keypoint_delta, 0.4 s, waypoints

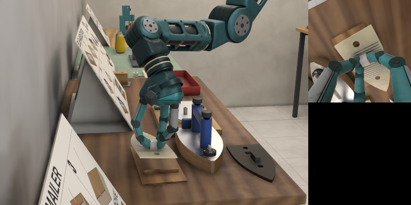R 10 377 934, -7 100 -5, -70 -1 71, 8, tips 0 -5 153, 22 13 151, -5 3 153. Base. Camera 452, 0 29 96, 100 0 0

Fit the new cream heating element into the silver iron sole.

R485475544452489449392457451t500532476i464479475m538478462 B500500500
